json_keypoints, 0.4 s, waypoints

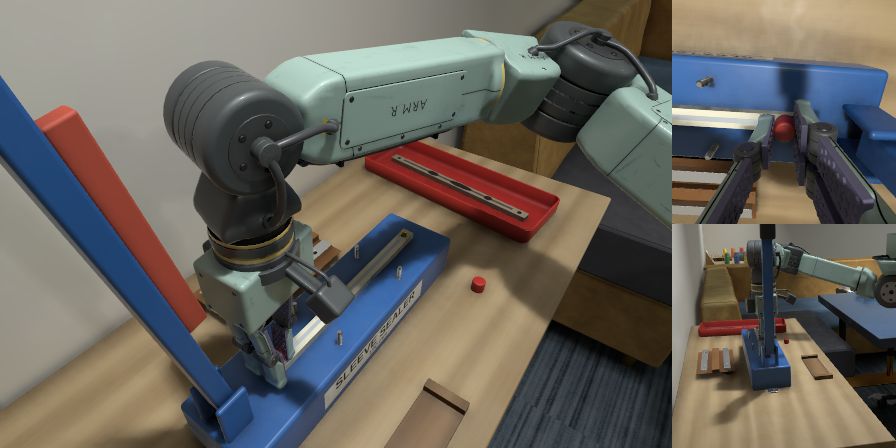R 630 295 87, 0 0 -100, -24 97 0, 15. Base. Camera 394 417 461, 58 -51 -63, -67 -74 -2
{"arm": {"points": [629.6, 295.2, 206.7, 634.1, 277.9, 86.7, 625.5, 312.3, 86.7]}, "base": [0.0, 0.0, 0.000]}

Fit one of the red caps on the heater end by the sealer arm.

{"arm": {"points": [629.7, 295.3, 207.7, 636.1, 270.1, 87.8, 623.5, 320.2, 87.7]}}
